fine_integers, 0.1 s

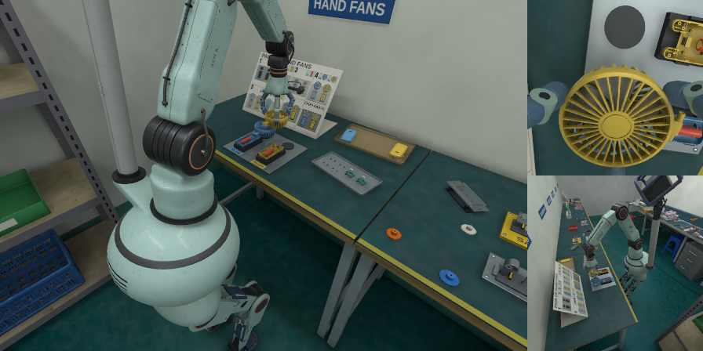R 439 126 122, -1 1 -100, -94 33 1, 83, tips 0 -48 146, 43 25 147, -44 25 147. Base. Camera -263 -483 572, 56 54 -63, 70 -72 0
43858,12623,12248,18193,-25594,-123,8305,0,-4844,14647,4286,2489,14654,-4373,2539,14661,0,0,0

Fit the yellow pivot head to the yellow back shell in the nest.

43771,8090,10584,18685,-25219,32,6813,0,-3831,14519,2900,1716,14480,-2936,1672,14488,-2,7,0
